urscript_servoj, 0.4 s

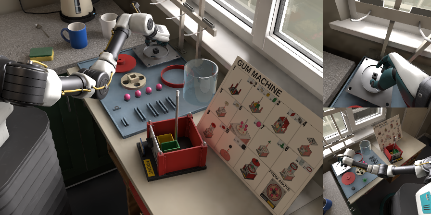R joints 51 7 61 -3 -66 52, 723 -309 81, 33 33 -89, 70 -72 0, 26, tips 15 18 125, 15 76 126, 6 43 74, -10 40 66, -21 39 59. Torso joints 362. Base. Camera -637 -737 969, 72 21 -66, 28 -96 0
servoj([0.8962, 0.1240, 1.0591, -0.0539, -1.1579, 0.9026])
rq_move(185)
set_thumb([0.015, 0.018, 0.125])
set_index([0.015, 0.076, 0.126])
set_middle([0.006, 0.043, 0.074])
set_ring([-0.010, 0.040, 0.066])
set_little([-0.021, 0.039, 0.059])
set_torso([0.362])
set_base([0.000, 0.000, 0.0000])

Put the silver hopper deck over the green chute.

servoj([0.8990, 0.1273, 1.0168, -0.0586, -1.1125, 0.9100])
rq_move(197)
set_thumb([0.015, 0.021, 0.125])
set_index([0.015, 0.072, 0.126])
set_middle([0.006, 0.043, 0.075])
set_ring([-0.010, 0.040, 0.067])
set_base([0.000, 0.000, 0.0005])
